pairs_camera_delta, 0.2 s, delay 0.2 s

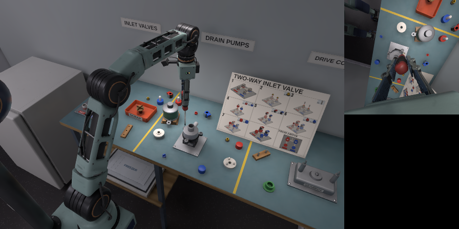R 55 -72 987, 1 75 66, -10 -66 75, 33. Base. Camera 868, -2 -74 -68

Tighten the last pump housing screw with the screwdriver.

position x=-4 y=-3 z=-32 rotation rx=-0.3 ry=-12.9 rz=-11.9 grip=-33 | base forward=+0 left=+0 turn_left=+0.0
